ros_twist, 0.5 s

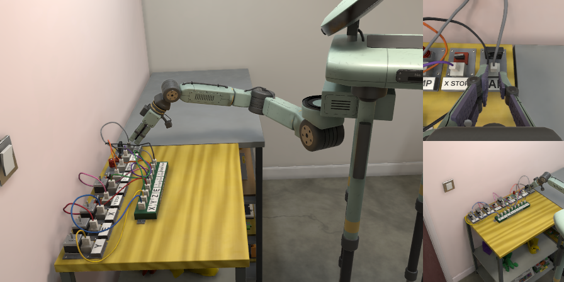R 944 -55 66, 61 17 -77, 30 -95 3, 17. Base. Camera 140 1326 754, 30 -86 -42, -95 -31 -5

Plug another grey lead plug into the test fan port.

twist: {linear: {x: -0.113, y: -0.037, z: 0.145}, angular: {x: 0.00, y: 0.19, z: 0.03}}
gripper: {position: 0.057}
cmd_vel: {linear: {x: 0.000, y: 0.000}, angular: {z: 0.000}}
